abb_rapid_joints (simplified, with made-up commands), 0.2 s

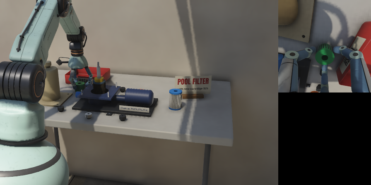R joints -21 44 74 -4 53 24, 544 217 795, 0 0 -100, 100 -2 0, 54, tips 0 -35 146, 31 18 146, -30 18 146. Torso joints 192. Base. Camera -736 -735 1389, 83 41 -38, 44 -90 -1
MoveAbsJ [-20.7,43.9,73.8,-4.4,52.7,24.4], v10, fine, tool0;
g_MoveTo 54.0;
Set_thumb [0.0,-35.1,146.3];
Set_index [30.6,17.6,146.1];
Set_middle [-29.9,17.5,146.1];
Set_torso [191.8];
Set_base [0.0,0.0,0.0];

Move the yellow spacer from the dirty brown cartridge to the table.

g_MoveTo 61.4;
Set_thumb [0.0,-39.1,146.3];
Set_index [33.9,20.0,146.1];
Set_middle [-33.3,20.0,146.1];
Set_base [-0.1,-0.1,0.0];
